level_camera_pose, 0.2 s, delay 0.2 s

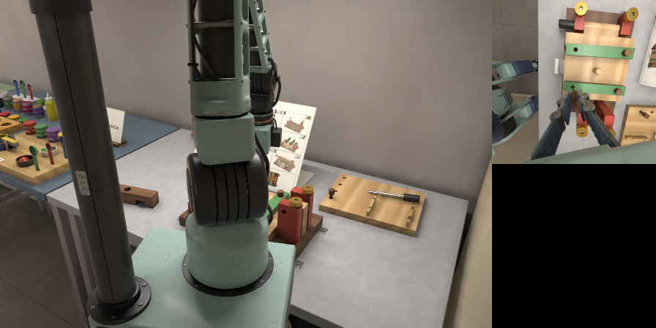R 28 492 819, 0 100 1, 19 -1 98, 16. Base. Camera 1500, 0 45 89, 100 0 0
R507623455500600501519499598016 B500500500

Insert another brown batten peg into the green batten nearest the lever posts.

R506627454500600500519500598000
